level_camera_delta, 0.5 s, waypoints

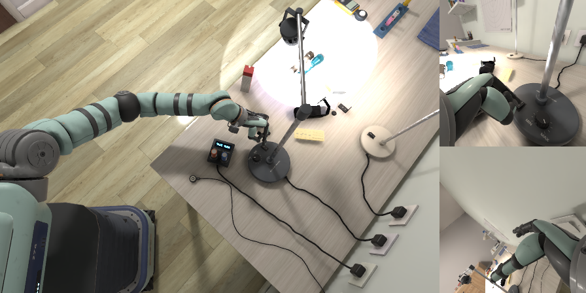R 8 463 -283, 20 -7 98, 98 4 -20, 81, tips 13 -10 103, 18 89 104, 3 90 105. L 154 861 292, 29 73 -62, -91 2 -41, 0, tips 18 -37 67, 15 -40 104, 5 -36 62. Camera 1546, 1 95 31, 100 -1 0

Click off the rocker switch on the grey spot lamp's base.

R499499500500500500500 L501522499500500500500t500500500i500499501m500500500
